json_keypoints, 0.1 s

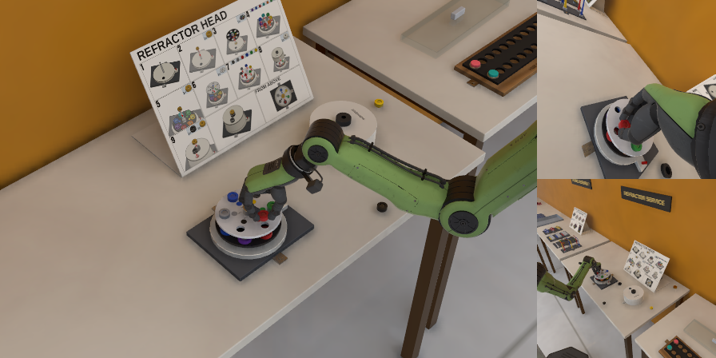R 618 -97 101, 0 0 -100, 99 17 0, 14, tips 15 33 124, 23 61 126, 6 63 125, -10 43 56. Base. Camera 255 951 1286, 23 -68 -70, -94 -33 1
{"arm": {"points": [618.4, -96.9, 220.6, 601.6, -99.4, 100.6, 635.3, -93.8, 100.7], "thumb": [15.0, 32.8, 124.2], "index": [23.4, 60.7, 125.8], "middle": [5.8, 63.1, 124.6], "ring": [-10.1, 43.3, 55.9]}, "base": [0.0, 0.0, 0.000]}

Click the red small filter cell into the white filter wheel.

{"arm": {"points": [618.3, -97.1, 220.6, 608.3, -98.5, 100.6, 628.3, -95.1, 100.7], "thumb": [15.2, 49.8, 119.1], "index": [21.7, 51.3, 122.8], "middle": [6.5, 55.9, 122.5], "ring": [-10.1, 43.4, 56.0]}, "base": [0.2, 0.0, 0.001]}
